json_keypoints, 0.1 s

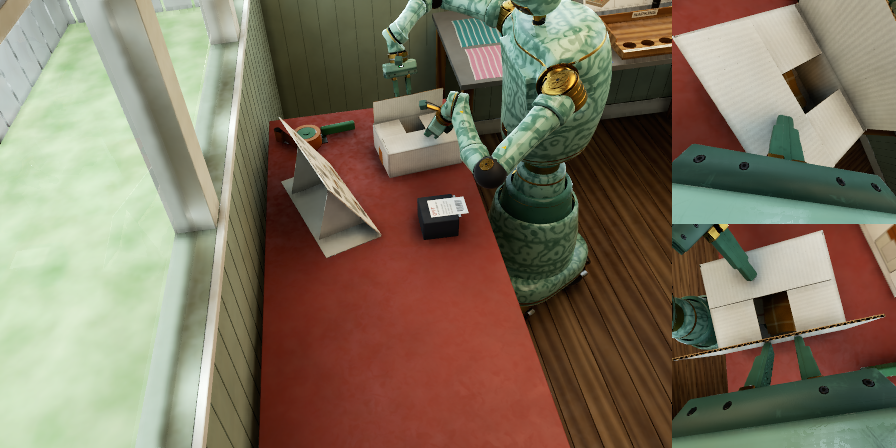R 482 -142 185, -4 41 -91, 99 11 1, 30. L 422 3 120, 34 -49 -80, -60 -77 21, 0. Base. Camera 748 1659 1353, 2 -72 -70, -99 8 -11
{"right": {"points": [486.6, -191.7, 294.6, 457.2, -145.1, 185.1, 506.8, -139.5, 185.6]}, "left": {"points": [381.3, 61.4, 216.4, 416.0, -5.2, 122.2, 428.1, 10.2, 117.9]}, "base": [0.0, 0.0, 0.000]}

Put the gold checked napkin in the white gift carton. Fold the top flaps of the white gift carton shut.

{"right": {"points": [487.0, -185.8, 295.1, 457.5, -139.2, 185.6, 507.1, -133.5, 186.1]}, "left": {"points": [382.2, 61.6, 212.5, 416.3, -4.5, 117.8, 428.5, 11.2, 113.5]}, "base": [0.1, -0.1, 0.000]}
